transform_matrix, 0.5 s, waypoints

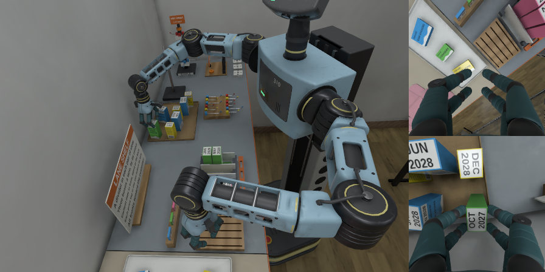R 551 -366 904, 0 -1 -100, 53 85 0, 31, tips 19 -24 131, 19 24 131, -19 24 131, -19 -24 131. L 479 308 1017, 0 0 -100, -92 -40 0, 17, tips 19 16 131, 19 -16 131, -19 -17 131, -19 16 131. Base. Camera 490 596 1656, -14 -70 -70, -95 30 -12
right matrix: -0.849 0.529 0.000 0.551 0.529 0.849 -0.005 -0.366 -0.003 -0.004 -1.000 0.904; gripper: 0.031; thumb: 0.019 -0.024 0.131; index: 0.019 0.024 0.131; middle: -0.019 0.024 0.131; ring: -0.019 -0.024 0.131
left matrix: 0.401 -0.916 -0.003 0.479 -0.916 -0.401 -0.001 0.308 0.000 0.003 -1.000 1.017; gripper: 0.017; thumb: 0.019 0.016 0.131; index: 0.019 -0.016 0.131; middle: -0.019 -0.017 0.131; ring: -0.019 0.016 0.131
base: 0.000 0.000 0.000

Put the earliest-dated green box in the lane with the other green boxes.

right matrix: -0.844 0.536 -0.002 0.547 0.536 0.844 0.003 -0.360 0.003 0.002 -1.000 0.934; gripper: 0.016; thumb: 0.019 -0.015 0.128; index: 0.019 0.011 0.128; middle: -0.019 0.012 0.128; ring: -0.019 -0.013 0.128
left matrix: 0.404 -0.915 -0.003 0.479 -0.915 -0.404 0.000 0.307 -0.001 0.003 -1.000 1.017; index: 0.019 -0.017 0.131; middle: -0.019 -0.016 0.131
